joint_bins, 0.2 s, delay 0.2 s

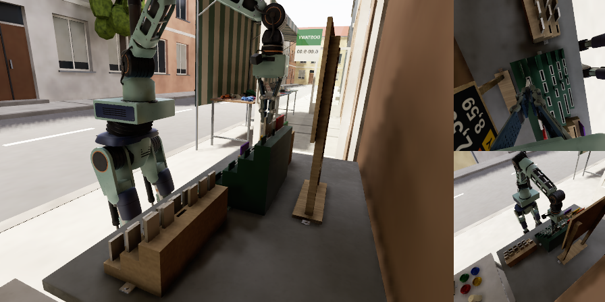R joints 27 40 27 79 -18 64 -84, 599 -96 302, 1 0 -100, -100 6 -1, 6. Torso joints 433. Base. Camera 763 -888 422, -33 90 -29, 93 36 4

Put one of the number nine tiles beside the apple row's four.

127 131 127 130 127 124 129 0 128 128 128 128
